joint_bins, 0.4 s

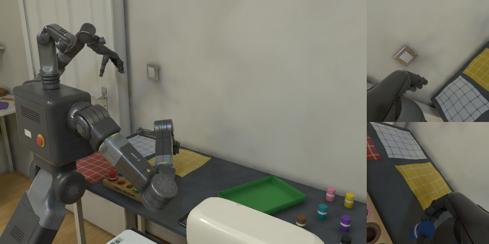R joints 11 53 -13 134 54 -77 11, 359 -226 129, 0 0 -100, 84 55 0, 25, tips 16 25 124, 24 64 125, 6 66 125, -10 43 55, -22 42 51. L joints 99 47 -51 113 80 -109 53, 419 201 445, 0 0 -100, -99 10 0, 96, tips 15 12 123, 21 -106 124, 4 -106 125, -13 -107 122, -28 -104 102. Torso joints 326. Base. Camera -624 -1225 831, 69 63 -35, 68 -74 0

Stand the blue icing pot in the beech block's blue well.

156 96 83 137 111 108 129 26 128 128 128 128 128 128 128 128 128 128 128 128 128 128 128 128 128 128 128 128 128 128 255 128 128 128 128 128 128 128 128 128 128 128 128 128 128 128 128 128 128 128
